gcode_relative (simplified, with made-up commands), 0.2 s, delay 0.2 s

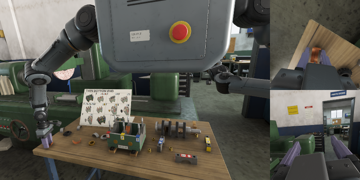R 526 -207 1280, 97 14 21, 12 -99 11, 94. L 115 734 819, -1 1 -100, 95 33 0, 34. Base. Camera -451 -59 1370, 91 30 -28, 30 -95 -5

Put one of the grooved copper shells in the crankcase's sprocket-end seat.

T2 G91 G1 X0.3 Y-0.3 Z2.1 A0.0 B0.0 C0.0 S0.5
